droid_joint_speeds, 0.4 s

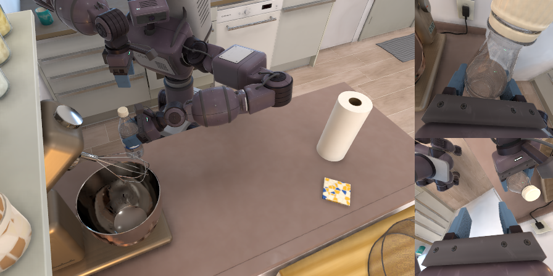R joints 158 29 -93 79 -46 88 142, 551 160 1228, -1 0 -100, 89 45 -1, 56. L joints 76 97 -50 130 -108 14 -154, 647 202 1074, 62 -71 -34, -75 -66 2, 61. Torso joints 133. Camera 1096 735 1783, -59 -31 -75, -46 89 0

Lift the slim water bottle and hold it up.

[0.07, -0.04, -0.12, -0.06, 0.10, -0.04, 0.56, 0.40, -0.10, 0.07, 0.07, 0.37, -0.08, -0.08, 0.04, 0.40, 0.000]
